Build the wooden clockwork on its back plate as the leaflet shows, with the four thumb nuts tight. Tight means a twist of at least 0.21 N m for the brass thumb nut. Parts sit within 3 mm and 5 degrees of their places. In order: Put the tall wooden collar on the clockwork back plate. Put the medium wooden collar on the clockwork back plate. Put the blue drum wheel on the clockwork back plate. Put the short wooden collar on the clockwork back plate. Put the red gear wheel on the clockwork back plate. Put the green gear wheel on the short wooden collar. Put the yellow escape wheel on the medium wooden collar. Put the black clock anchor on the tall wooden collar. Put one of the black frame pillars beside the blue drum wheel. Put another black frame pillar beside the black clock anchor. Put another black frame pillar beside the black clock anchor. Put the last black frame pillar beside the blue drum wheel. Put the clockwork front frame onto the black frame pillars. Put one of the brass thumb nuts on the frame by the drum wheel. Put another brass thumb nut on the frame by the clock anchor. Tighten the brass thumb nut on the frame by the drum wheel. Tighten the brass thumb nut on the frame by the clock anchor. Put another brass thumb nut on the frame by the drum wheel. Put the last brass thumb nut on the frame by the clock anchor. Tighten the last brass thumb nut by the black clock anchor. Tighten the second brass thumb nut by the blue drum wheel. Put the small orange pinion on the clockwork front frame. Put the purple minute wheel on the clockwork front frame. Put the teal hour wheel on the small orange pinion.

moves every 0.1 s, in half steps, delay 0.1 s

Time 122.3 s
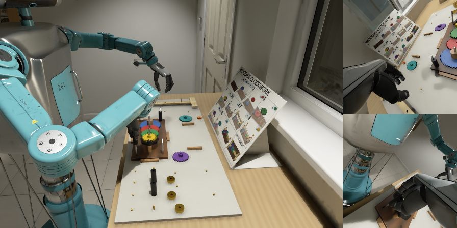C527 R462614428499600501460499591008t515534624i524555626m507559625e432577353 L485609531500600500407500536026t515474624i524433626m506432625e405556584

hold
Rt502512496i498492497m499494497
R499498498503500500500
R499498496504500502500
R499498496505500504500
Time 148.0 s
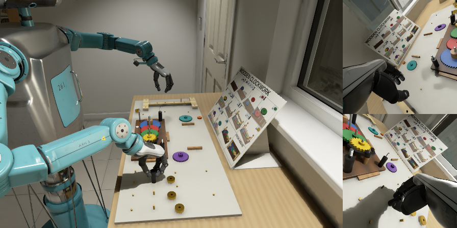C527 R481629395500600500592500540008t515534624i524556625m506558625e408574334 L485609531500600500407500536026t515474624i524433626m506432625e405556584

hold
hold
hold
hold
hold
hold
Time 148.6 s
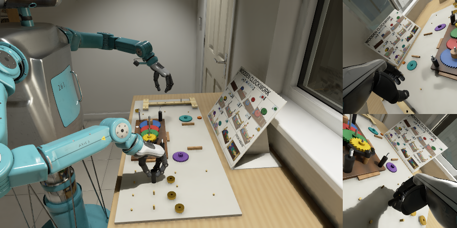C527 R481629395500600500592500540008t515534624i524556626m506558625e408574334 L485609531500600500407500536026t515474624i524433626m506432625e405556584

hold
R500494500
R500486500
R500474500
R499462506
R493452525
R488448545
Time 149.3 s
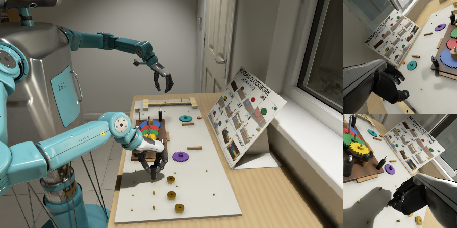C527 R481623396500600499592500540008t515534624i524556626m506558625e410573333 L485609531500600500407500536026t515474624i524433626m506432625e405556584

R483452569
R480458586502500499500
R478466592
R477474595
R476478596
